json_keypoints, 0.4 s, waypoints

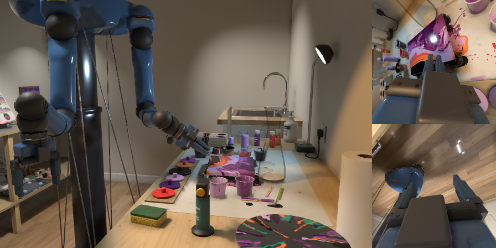R 363 -499 132, 0 0 -100, 1 -100 0, 94. L 524 120 127, 55 57 -61, -1 -73 -69, 9. Base. Camera 1161 -898 426, -58 80 -15, 81 59 -1
{"right": {"points": [362.7, -498.8, 251.7, 362.7, -441.7, 131.8, 363.3, -555.7, 131.7]}, "left": {"points": [457.3, 52.0, 200.3, 523.7, 109.8, 117.4, 523.9, 130.7, 137.2]}, "base": [0.0, 0.0, 0.000]}

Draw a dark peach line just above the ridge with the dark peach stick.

{"right": {"points": [362.7, -498.8, 251.8, 362.7, -441.7, 131.9, 363.3, -555.7, 131.7]}, "left": {"points": [458.2, 47.2, 202.5, 523.5, 106.8, 120.8, 523.6, 121.7, 134.2]}}
